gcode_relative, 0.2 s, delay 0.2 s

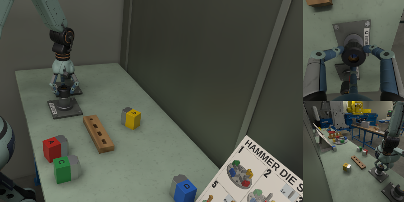R 279 204 100, 0 0 -100, -87 49 0, 53, tips 0 -34 146, 31 17 146, -29 17 146. Base. Camera 178 -982 728, 36 80 -49, 93 -35 11

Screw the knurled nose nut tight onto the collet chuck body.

G91 G1 X0.3 Y-0.1 Z-0.3 A0.0 B0.2 C-24.4 S37.4
M100 (index) -0.9 -0.1 -0.3
